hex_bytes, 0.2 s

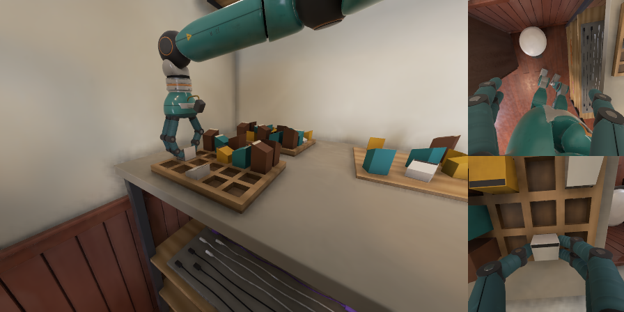R -133 131 414, 0 100 0, -59 0 -81, 33, tips 0 -26 145, 12 24 147, -12 25 146. L -236 -89 15, -1 100 1, 71 0 70, 126, tips 0 75 145, 12 -74 147, -12 -74 147. Base. Head -26 20. Camera 978, 0 34 94, 100 0 0

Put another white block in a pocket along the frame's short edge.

8007FE842800800800DA8800800800800800800800800800800800800800800800000800800800800800800800800800800800800800800
